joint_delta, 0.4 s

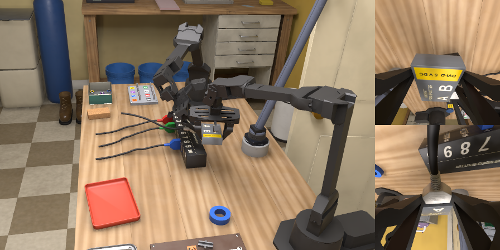R joints 55 35 63 38 88 -112, 245 15 144, -54 30 -78, -32 -94 -14, 39. L joints 61 4 100 12 67 -53, 225 98 155, -9 -24 -97, 94 -33 0, 65. Camera 658 1048 800, -30 -81 -51, -95 31 5

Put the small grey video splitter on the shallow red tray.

R500500500500500494515 L500500500499502496495
